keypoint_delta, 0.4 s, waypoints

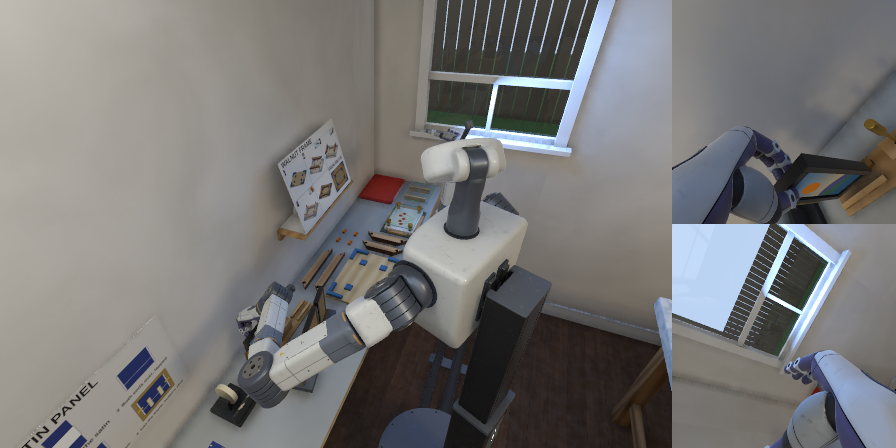R 349 608 1327, -53 -5 85, 80 31 52, 96, tips 15 -12 123, 21 106 124, 4 106 125, -13 107 122, -28 104 102. L -349 1060 793, -16 94 -30, 88 0 -47, 12, tips 15 -34 124, 24 -61 125, 7 -61 125, -10 -41 57, -21 -40 52. Base. Camera 1245, -4 61 79, 100 6 0

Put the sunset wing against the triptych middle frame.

R500500500 L530498488471500509497500505t502478491i498512496m500510495r499499499l500499499 B500500500
